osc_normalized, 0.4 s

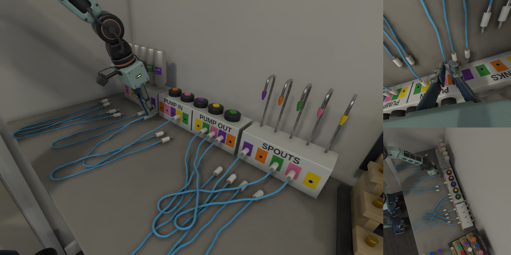R 584 94 918, 37 -2 -93, 7 100 0, 12. Base. Camera 220 -419 1227, 65 56 -52, 68 -74 6

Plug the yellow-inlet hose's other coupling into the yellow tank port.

[-0.038, 0.459, 0.078, -0.005, 0.010, 0.054, 1.00, 0.000, 0.000, 0.000]
